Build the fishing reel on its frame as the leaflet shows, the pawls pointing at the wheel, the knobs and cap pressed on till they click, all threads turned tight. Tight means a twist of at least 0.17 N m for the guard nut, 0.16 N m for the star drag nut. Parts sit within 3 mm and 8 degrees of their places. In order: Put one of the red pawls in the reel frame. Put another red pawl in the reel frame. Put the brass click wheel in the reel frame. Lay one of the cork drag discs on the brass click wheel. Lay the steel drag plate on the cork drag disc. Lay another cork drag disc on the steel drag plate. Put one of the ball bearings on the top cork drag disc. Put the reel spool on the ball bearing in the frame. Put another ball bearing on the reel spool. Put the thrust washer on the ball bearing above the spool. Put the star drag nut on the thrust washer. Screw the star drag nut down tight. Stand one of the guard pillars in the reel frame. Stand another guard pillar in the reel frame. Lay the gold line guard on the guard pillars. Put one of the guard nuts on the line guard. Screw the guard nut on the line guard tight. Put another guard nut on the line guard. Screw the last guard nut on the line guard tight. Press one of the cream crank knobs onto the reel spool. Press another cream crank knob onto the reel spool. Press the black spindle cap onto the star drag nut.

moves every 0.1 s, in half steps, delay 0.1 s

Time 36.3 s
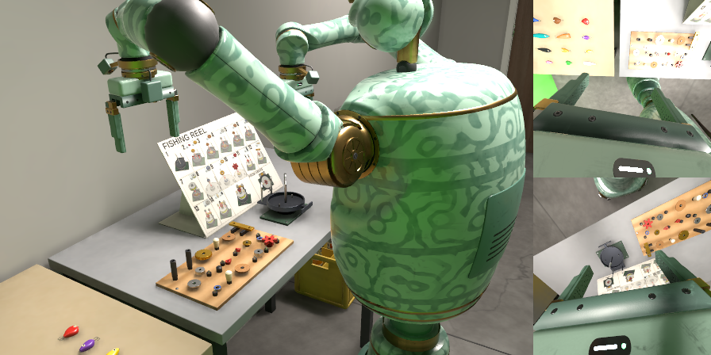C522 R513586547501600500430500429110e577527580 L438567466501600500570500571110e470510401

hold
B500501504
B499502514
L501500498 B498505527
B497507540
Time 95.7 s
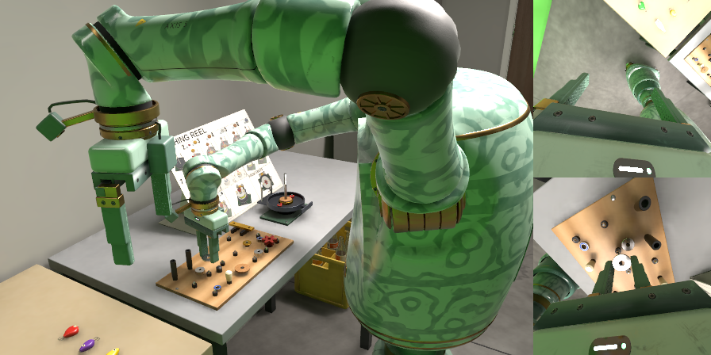C522 R459650497500600500429500571030e505589550 L458567373501600500518500598110e521510338

R554470587
R555470590
R555472590500502500500
R553472589
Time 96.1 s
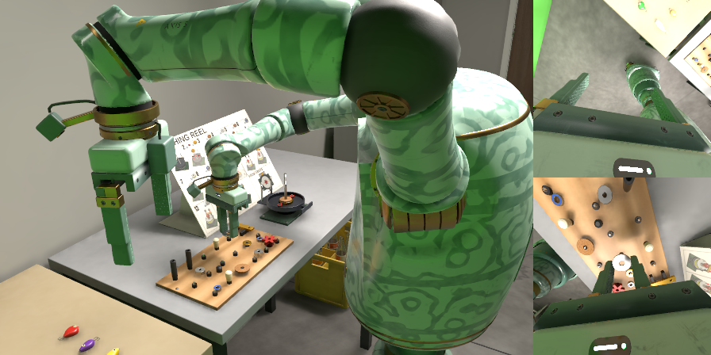C522 R470644516500600499430500572030e518584567 L458567373501600500518500598110e521510338

R553470589501502498500
R553470589501502498500
R553470589501502498500
R553470589
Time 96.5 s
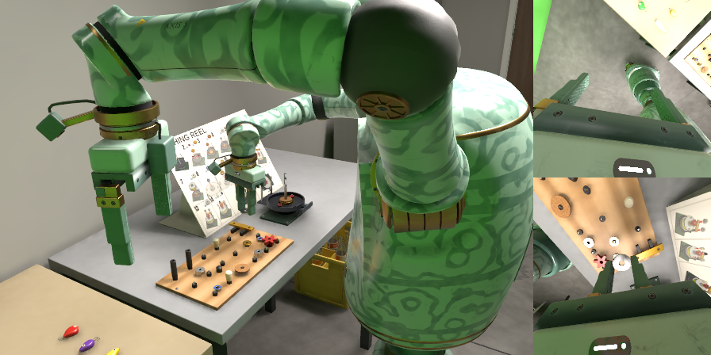C522 R481638534500600500431500573030e535577579 L458567373501600500518500598110e521510338

R554470587501502498500
R554470587
R553470589
R552472588500502500500
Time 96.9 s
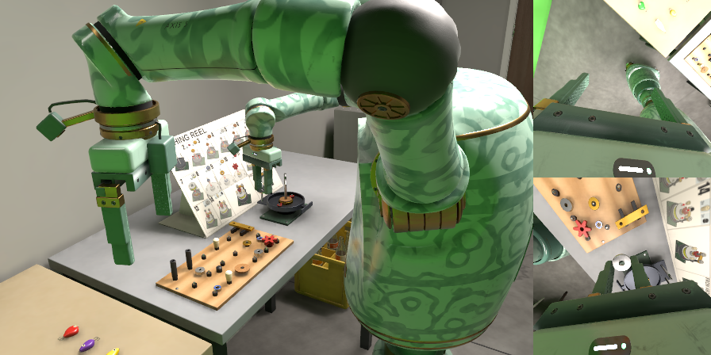C522 R492632553500600500432500573030e554570586 L458567373501600500518500598110e521510338

R552472588
R553472586501502498500
R548480579501502498500
R541490567
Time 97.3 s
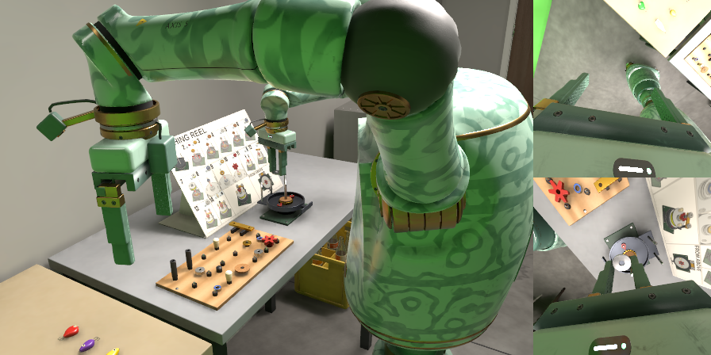C522 R503626571500600500433500574030e572564588 L458567373501600500518500598110e521510338

R524506541
R509518515
R502516501
hold
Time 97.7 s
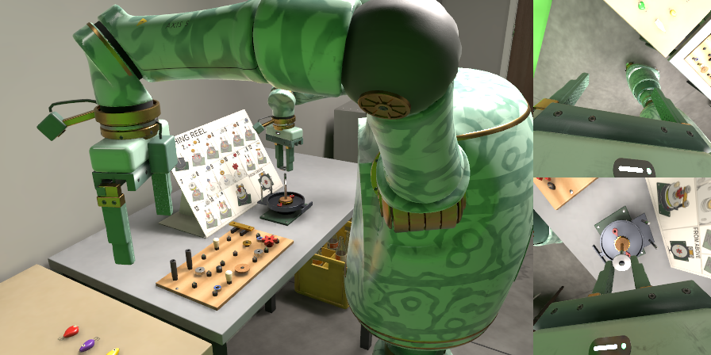C522 R508628579501600500433501574030e579562587 L458567373501600500518500598110e521510338

R501500498
hold
hold
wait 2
R502506501
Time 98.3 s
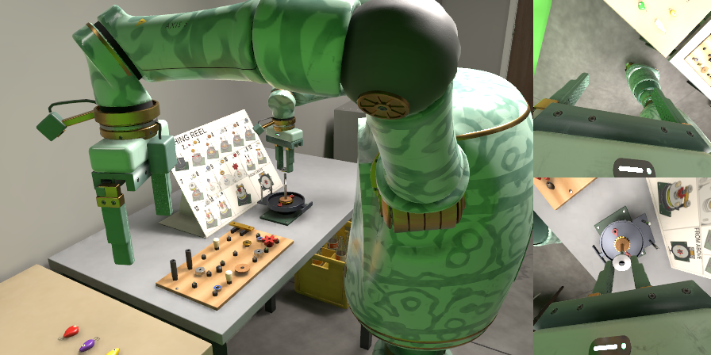C522 R508628579501600500433501574030e579562587 L458567373501600500518500598110e521510338

R502514501
R502516501
R500512500
R500508500
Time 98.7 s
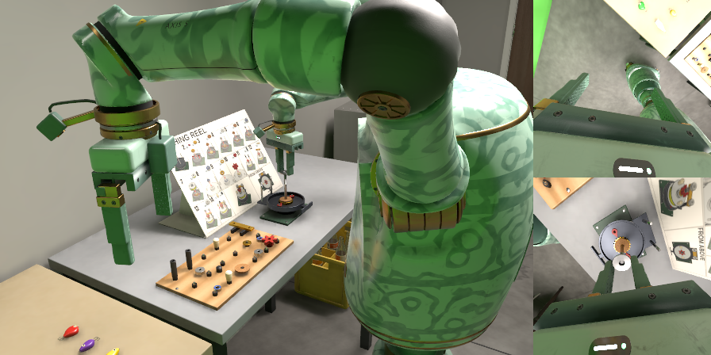C522 R508631579501600500433501574030e579562587 L458567373501600500518500598110e521510338

R500506500
R500506500
hold
hold
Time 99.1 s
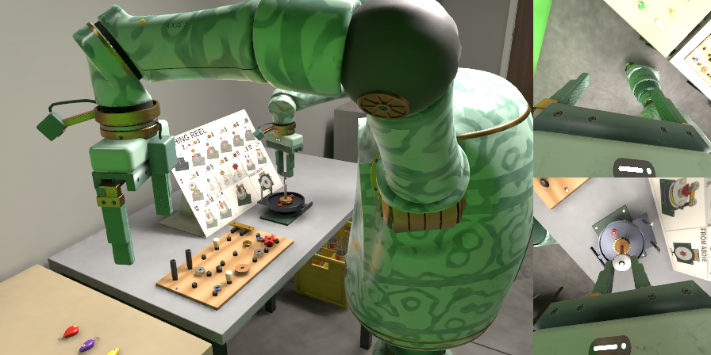C522 R508632579501600500433501574030e578563587 L458567373501600500518500598110e521510338

hold
R501512498
R501528498
R500538500
R500542500
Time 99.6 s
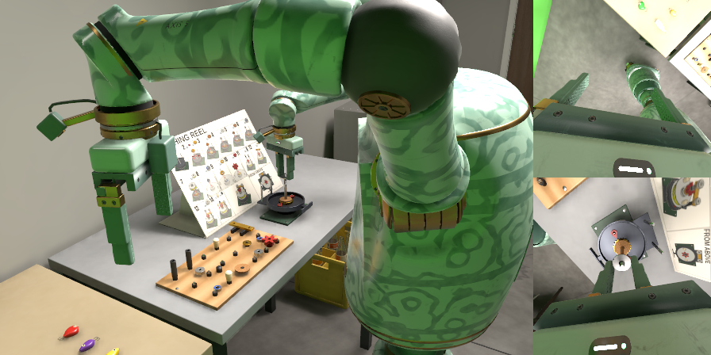C522 R508635579501600500433501574030e578563587 L458567373501600500518500598110e521510338

R500544500
R500544500
R500544500
R500540500
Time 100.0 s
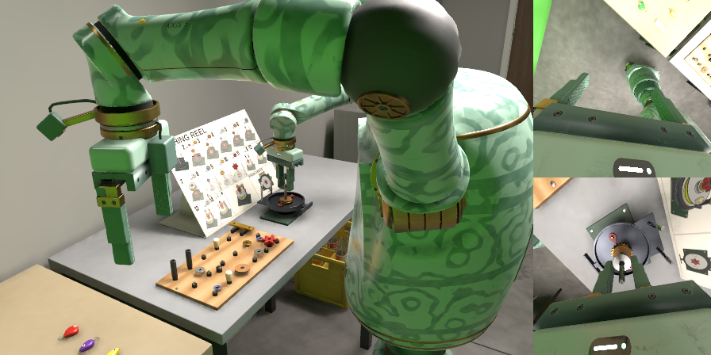C522 R508644579501600500433501575030e575565587 L458567373501600500518500598110e521510338

R500530500
R500518500
R502508501
hold
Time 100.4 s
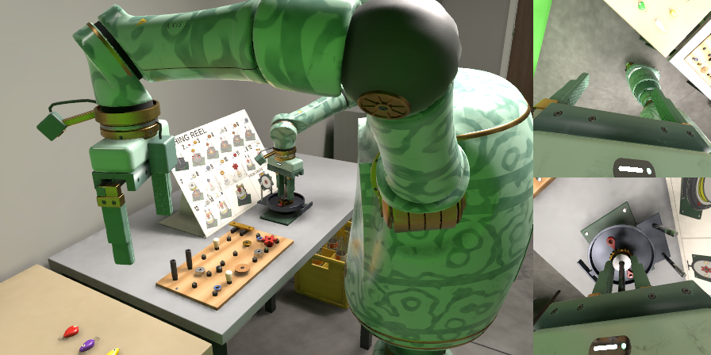C522 R508651579501600500433501574030e573567588 L458567373501600500518500598110e521510338

hold
R501498498
R501498498501500498510
R500500500501500498506
hold
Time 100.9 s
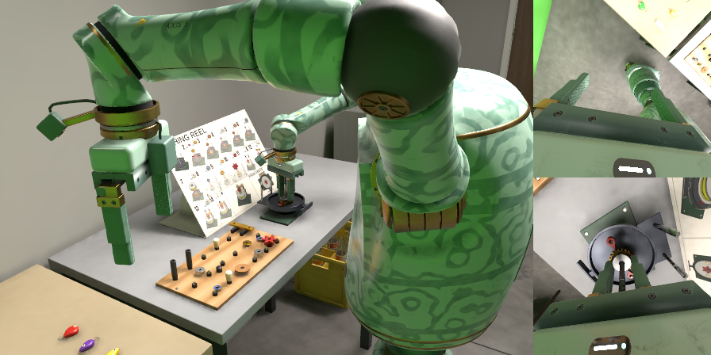C522 R508652579501600500433501575030e573567588 L458567373501600500518500598110e521510338

hold
hold
hold
R501480498
R501458498
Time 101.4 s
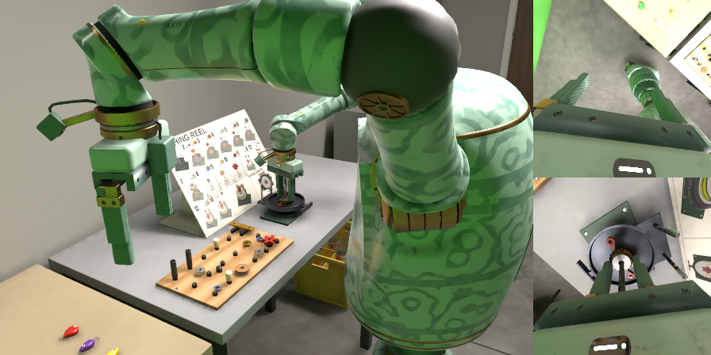C522 R508652579502600500433501574036e573567588 L458567373501600500518500598110e521510338

R502430501
R501410498
R497404486
R488414469500500500510
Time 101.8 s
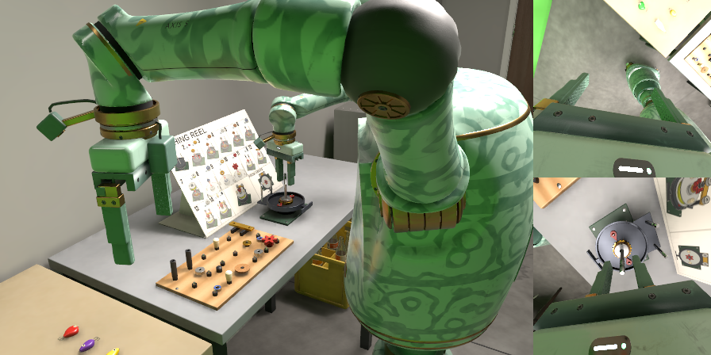C522 R508636578501600500433500575036e577564587 L458567373501600500518500598110e521510338

R479454443
R469496417498498499500
R464522405
R464530403500498500500
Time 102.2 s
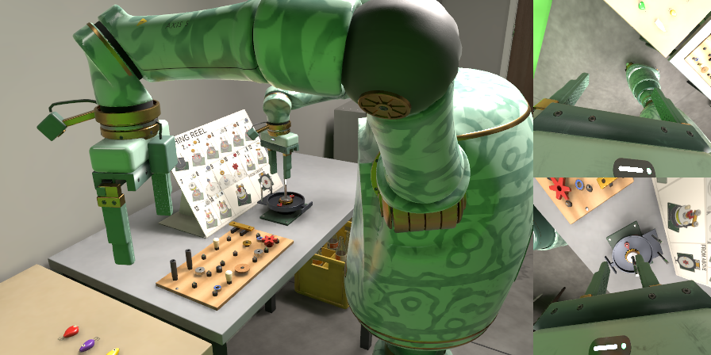C522 R503629565501600500433501574046e572564588 L458567373501600500518500598110e521510338

R467532405500498500500e423526495
R467534405499498502500e420528489
R464532405499498502500
R467532405
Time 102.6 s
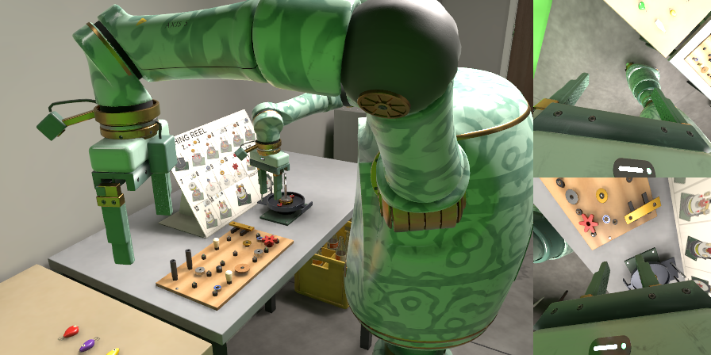C522 R495636545501600501432500573046e556571587 L458566373501600500518500598110e521510338

R467532405499498502500
R466532406499496502500
R466532406
R466532406
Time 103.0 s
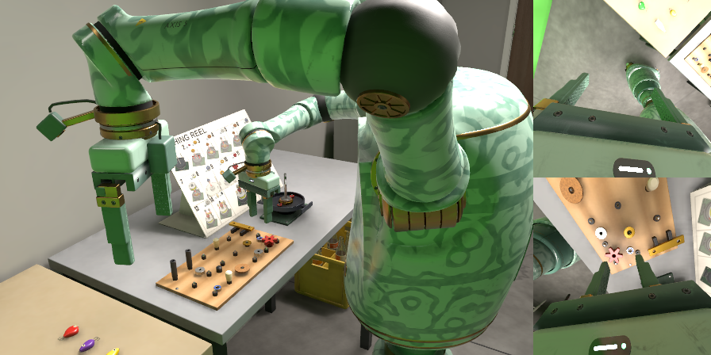C522 R488643525501600500430500572046e538579580 L458567373501600500518500598110e521510338

R464532405499498502500
R466532406
R469528413499498502500
R473526425499498502500
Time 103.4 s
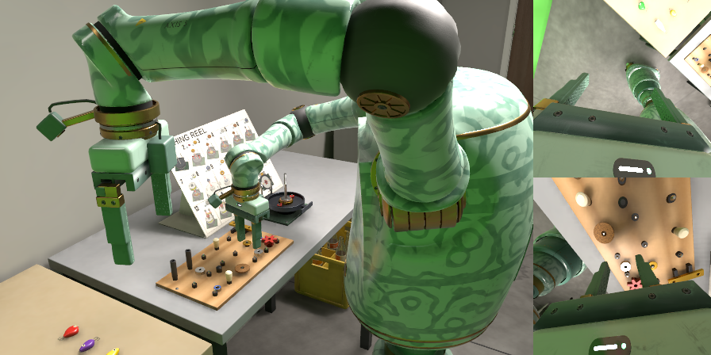C522 R481650505501600500430500571046e521587568 L458567373501600500518500598110e521510338

R482522449
R492516471500498500500
R497508489
hold
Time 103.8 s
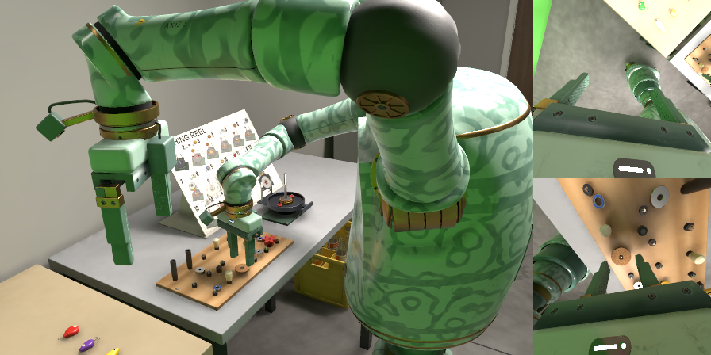C522 R477654495501600500429500570046e513592558 L458567373501600500518500598110e521510338

hold
hold
hold
R500512500
R500526500497500501500
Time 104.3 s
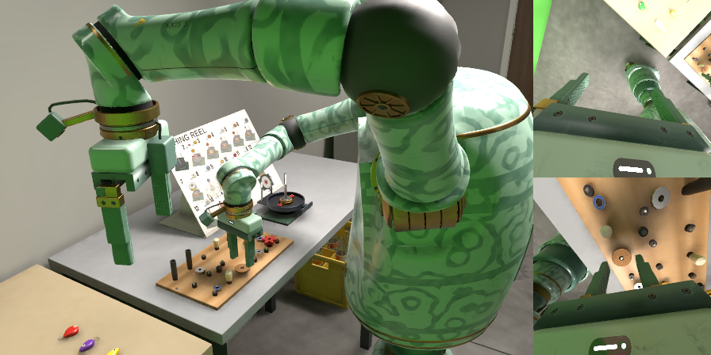C522 R477654495500600500429500570046e513592558 L458567373501600500518500598110e521510338

R501528498
R500520500
R500508500
hold
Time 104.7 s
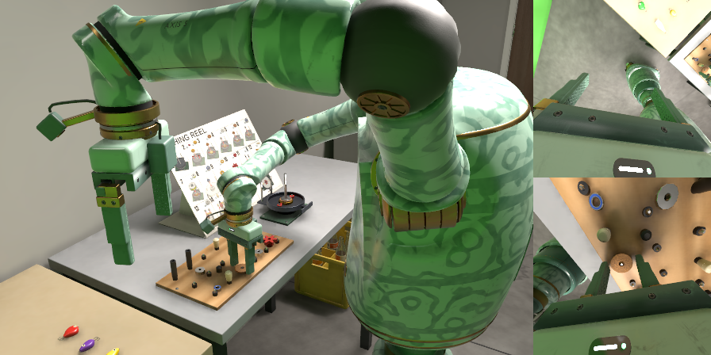C522 R477659495500600499429501570046e514595557 L458567373501600500518500598110e521510338

hold
R500500500500500500485
hold
hold
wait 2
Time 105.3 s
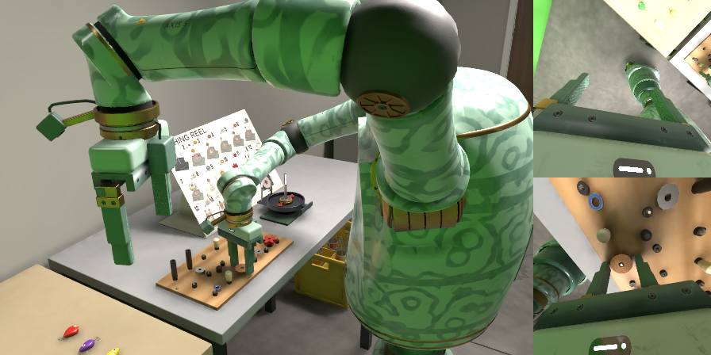C522 R477659495500600499429501570036e514595557 L458567373501600500518500598110e521510338

R502500501500500500492
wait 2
R501488498
R502478504
R510468525
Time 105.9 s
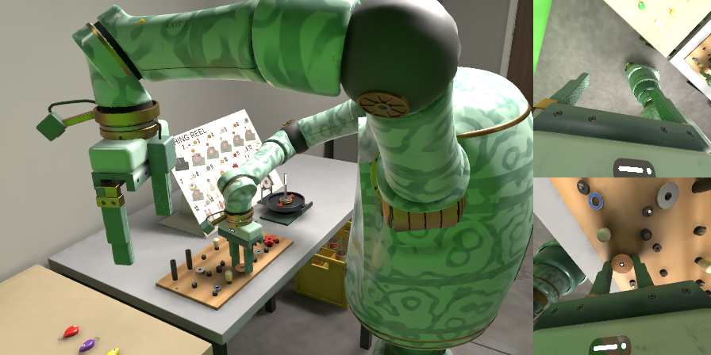C522 R477659495500600499429501570036e514595557 L458567373501600500518500598110e521510338

R519464549500502500500
R528464573
R533464588501502498500
R534464594501502498500
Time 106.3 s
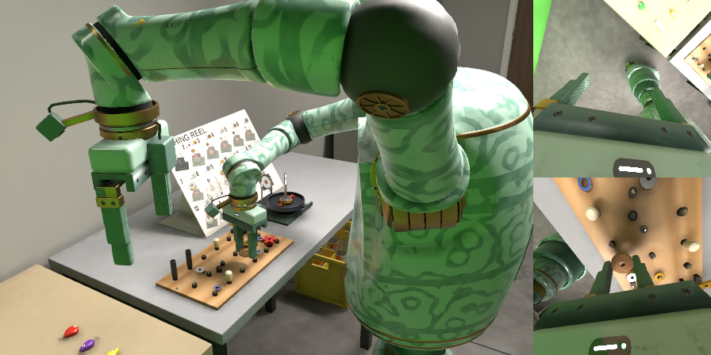C522 R481652504500600499429501571036e520589566 L458567373501600500518500598110e521510338

R536464595501502498500
R536464595
R534462594500502500500
R534462594500504500500
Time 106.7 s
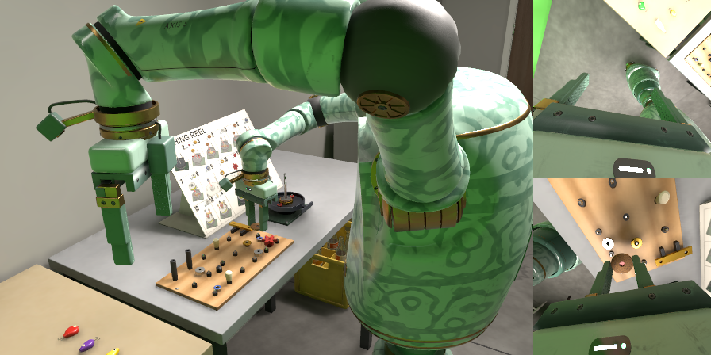C522 R488644524500600499430501571036e536581579 L458567373501600500518500598110e521510338

R535464592
R535466592501502498500
R534464594
R536462595501502498500
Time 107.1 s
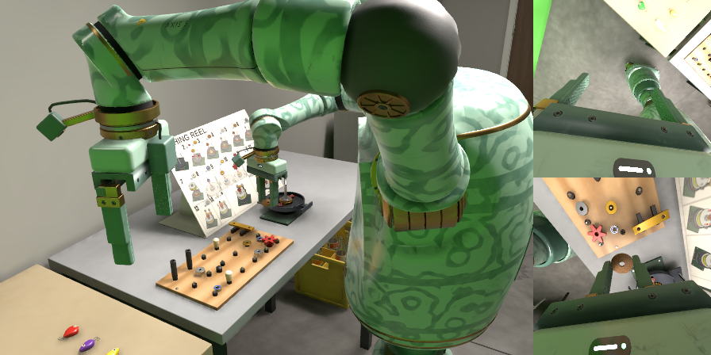C522 R495637544500600499431501573036e554572586 L458567373501600500518500598110e521510338

R537464593501504498500
R535464592
R533466591
R530474584502502501500
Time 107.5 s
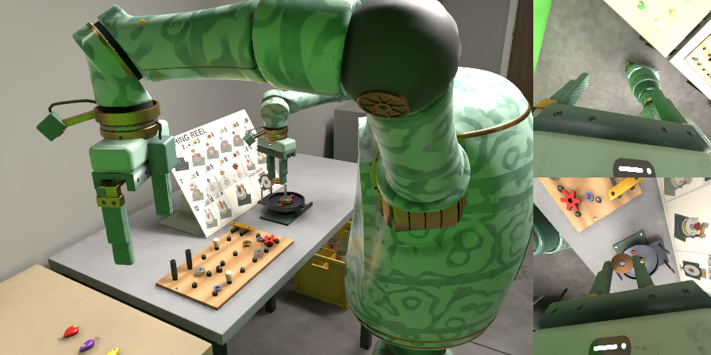C522 R502629564501600499433501574036e570565588 L458567373501600500518500598110e521510338

R526486572
R516504543
R507518516
R502516501
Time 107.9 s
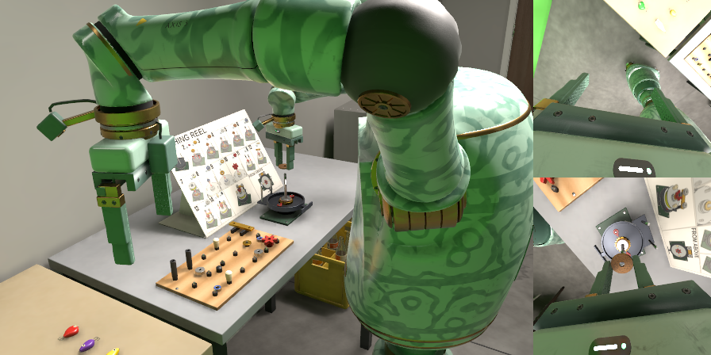C522 R507626578500600499433501575036e579561587 L458566373501600500518500598110e521510338

hold
hold
hold
hold
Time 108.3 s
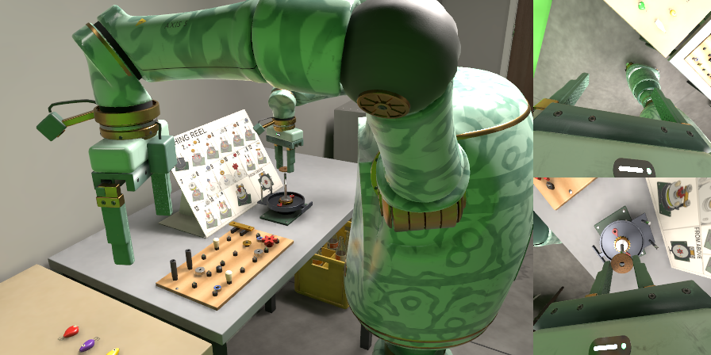C522 R508628579500600500433500575036e579562587 L458567373501600500518500598110e521510338

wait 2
R498506499501500498500
R498514499502500497500
R498516499502500497500
R500512500
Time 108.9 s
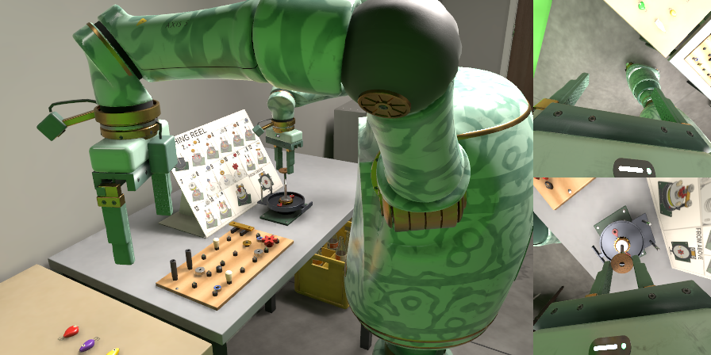C522 R507629578502600500433501575036e578562587 L458567373501600500518500598110e521510338

R502510501
R502508501
hold
hold
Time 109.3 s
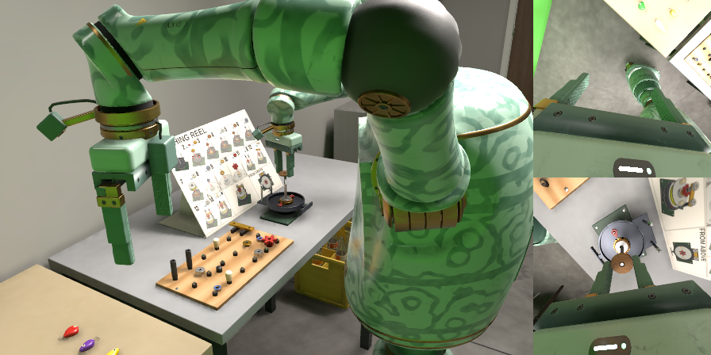C522 R507632579502600501433501575036e577563587 L458567373501600500518500598110e521510338

hold
hold
hold
R500514500
R500528500
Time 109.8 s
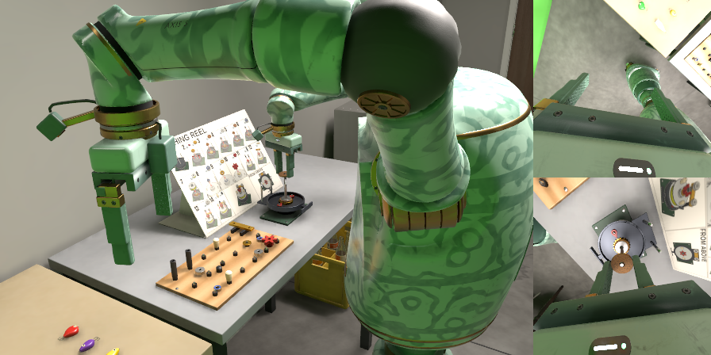C522 R507632579502600501434501575036e577563587 L458567373501600500518500598110e521510338

R500538500
R500542500
R500544500
R500544500
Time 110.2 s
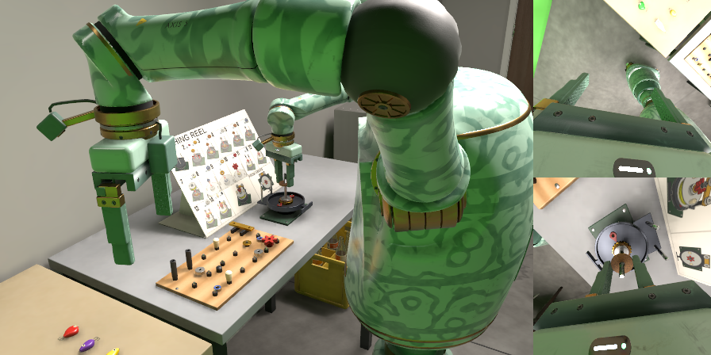C522 R507641579502600501433501575036e575564587 L458567373501600500518500598110e521510338

R500544500
R500540500
R500530500
R500518500
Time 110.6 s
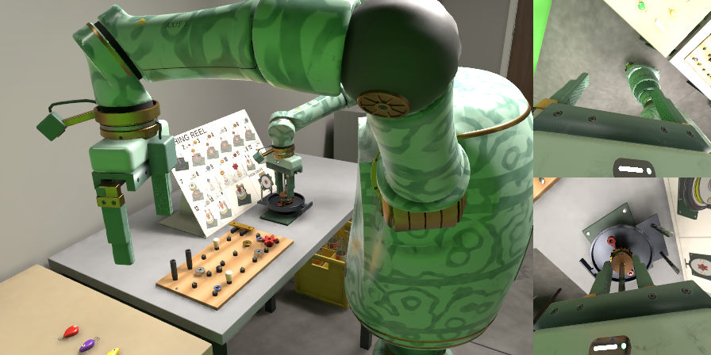C522 R507650579502600501434501575036e573566588 L458567373501600500518500598110e521510338

R500508500
hold
hold
R500500500500500500510
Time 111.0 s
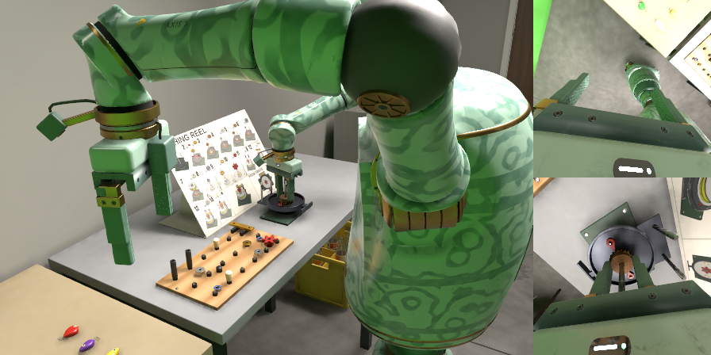C522 R507651579502600501434501575036e572567588 L458567373501600500518500598110e521510338

R500500500500500500506
hold
hold
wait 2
R503480499
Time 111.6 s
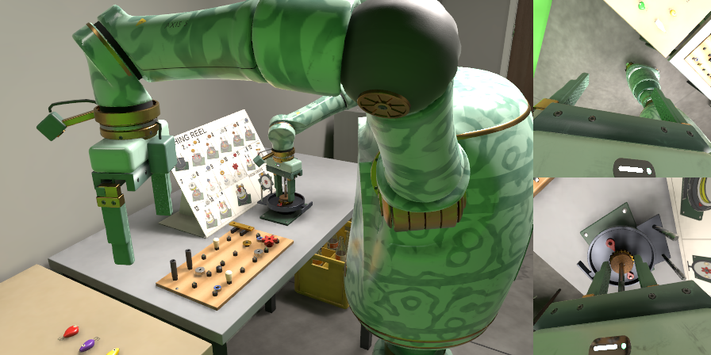C522 R507652579502600501434501575042e572567588 L458567373501600500518500598110e521510338

R501456498
R500424500
R499404497
R495406485500492500500
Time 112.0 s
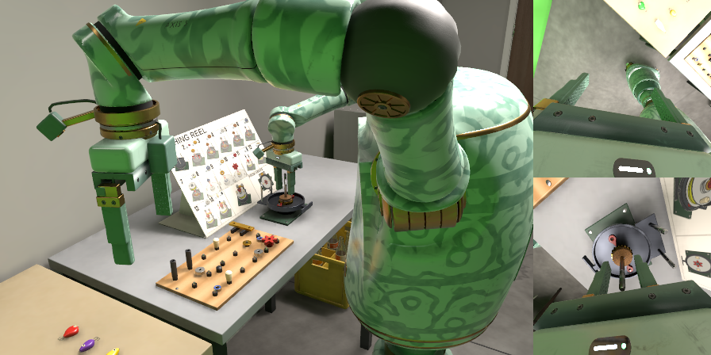C522 R507643579502600501434501575042e575565588 L458567373501600500518500598110e521510338

R489424472500484500484
R481466455498474499500
R474508442498466499500
R473532437498462499500
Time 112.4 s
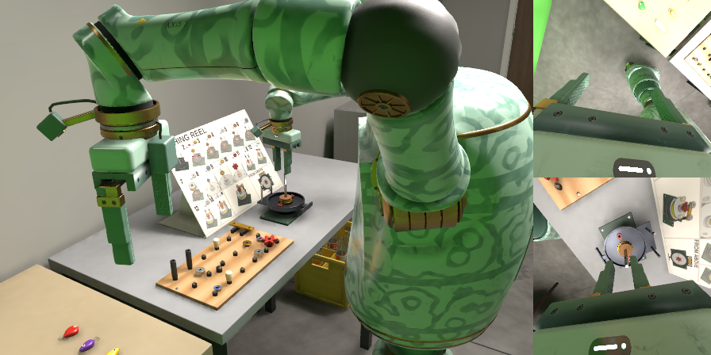C522 R505628573502600501426501567026e575563588 L458567373501600500518500598110e521510338

R474538435498462499500
R474540435499462502500
R471540436499462502500e448524496
R471540436497462501500e443522493
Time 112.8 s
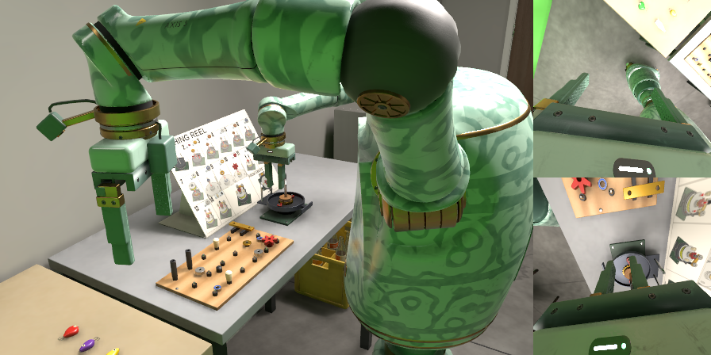C522 R499635560502600501410501544026e565569588 L458567373501600500518500598110e521510338

R471538436498462499500
R473538437499464502500
R473538437499464502500
R475538438499462502500
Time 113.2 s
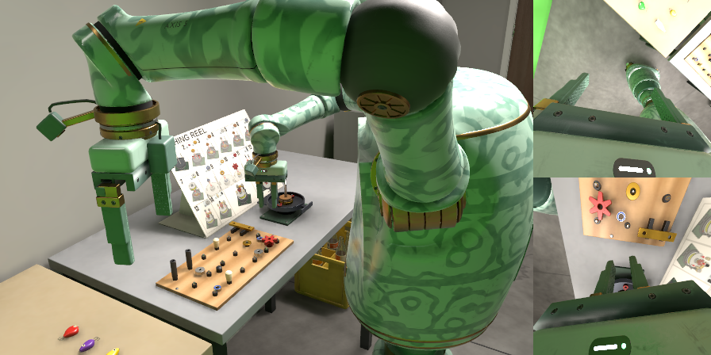C522 R493644546502600500402502518026e552574585 L458567373501600500518500598110e521510338

R476538440499464502500
R482530456499474502500
R491522473500486500500
R496510488500494500500
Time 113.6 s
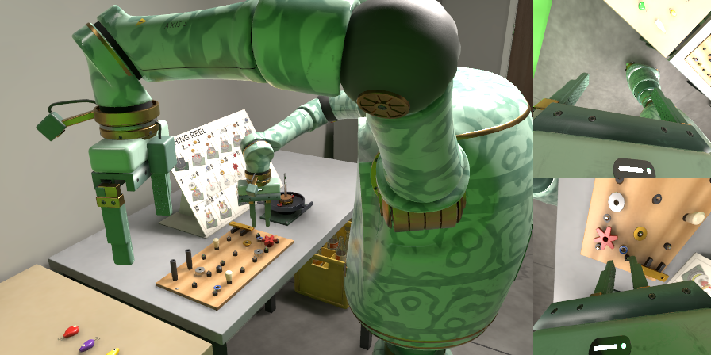C522 R488652534501600500400501493026e541580581 L458567373501600500518500598110e521510338

hold
hold
hold
hold
R499510502
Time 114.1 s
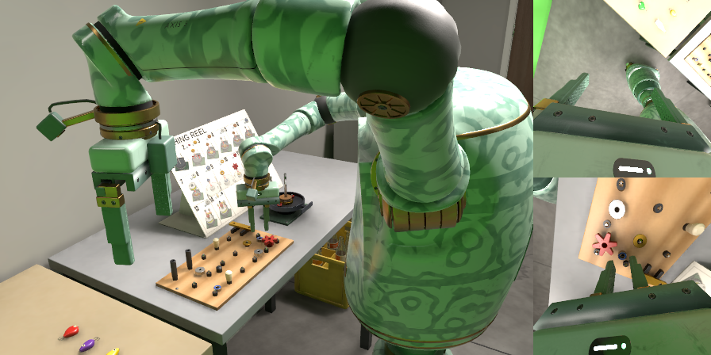C522 R488653533501600500400501490026e540581580 L458567373501600500518500598110e521510338

R499522506
R500530504
R499530502
R500524500
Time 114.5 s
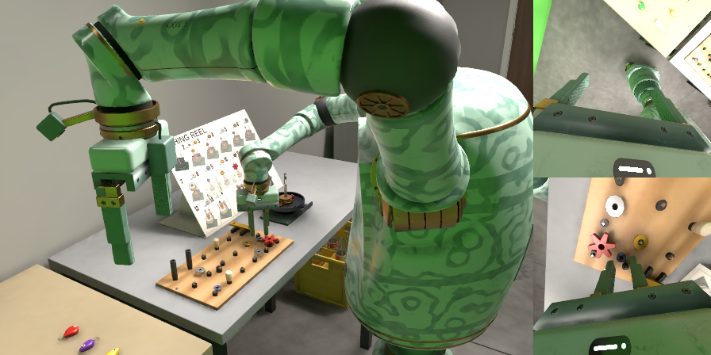C522 R488658533501600500400501491026e540583580 L458567373501600500518500598110e521510338

R500514500
R500506500
hold
hold
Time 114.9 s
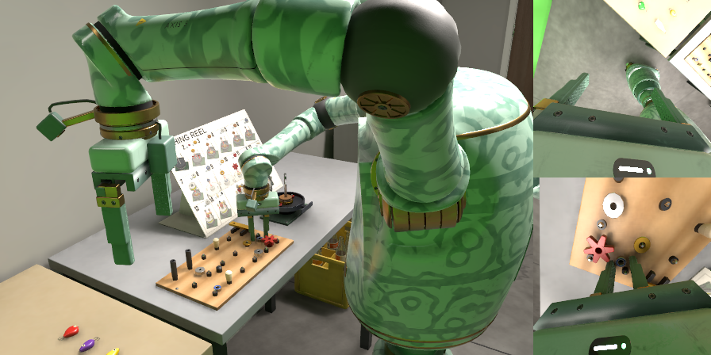C522 R487661533501600500400501491026e539585579 L458567373501600500518500598110e521510338

R502500501500500500485
hold
hold
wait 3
R501486498500500500490
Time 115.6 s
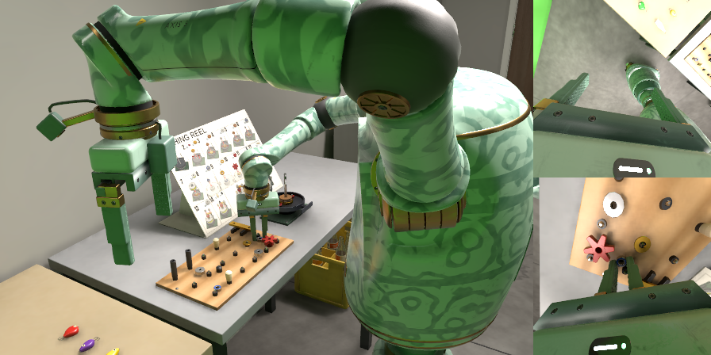C522 R487661533501600500400501491017e539585579 L458567373501600500518500598110e521510338

R502470504
R510452525
R522442549500498500500
R530440565500494500500
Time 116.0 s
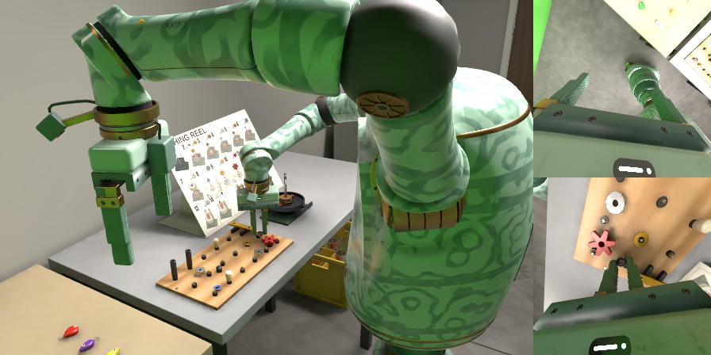C522 R488655535501600500400501491017e542581581 L458567373501600500518500598110e521510338

R534442575500494500500
R536444579500494500500
R535446577
R535446577501496498500
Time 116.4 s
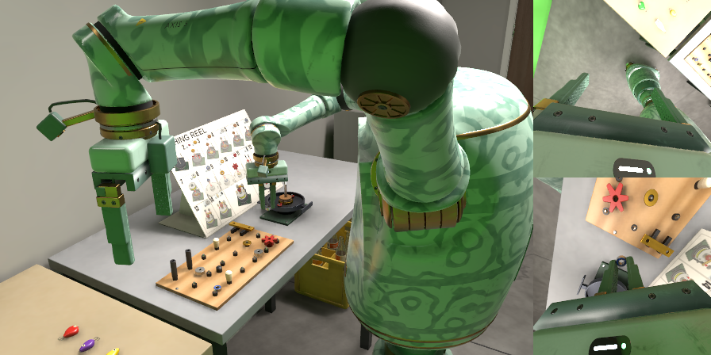C522 R495643551500600499401500486017e556572587 L458567373501600500518500598110e521510338

R535444580501494498500
R535444580500494500500
R535446577500496500500
R532458571501496498500
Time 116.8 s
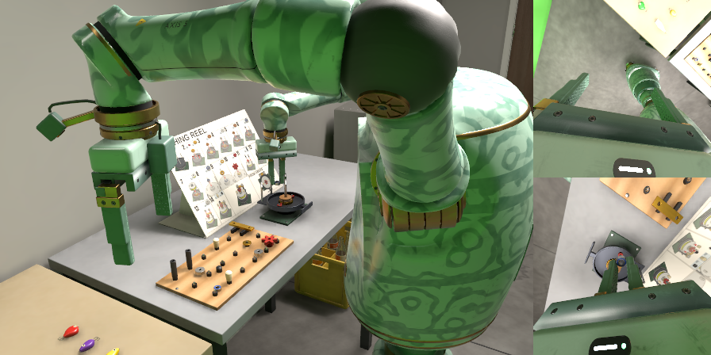C522 R502631567500600499402500483017e571565588 L458567373501600500518500598110e521510338

R526472561501496498500
R516496535
R506514513
R502514501
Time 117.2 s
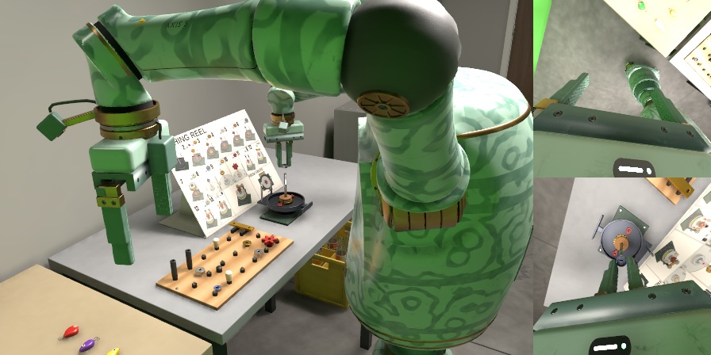C522 R507625580500600499402500480017e579562587 L458567373501600500518500598110e521510338

hold
R500500500
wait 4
R500506500
R498514499
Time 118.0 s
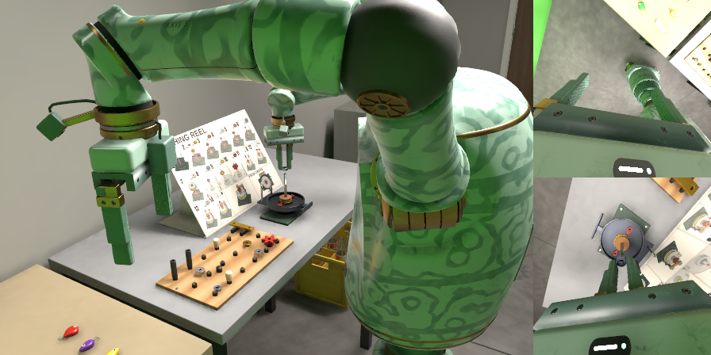C522 R507627580501600500402501480017e579562587 L458567373501600500518500598110e521510338

R498516499
R500512500
R502510501
R503508499
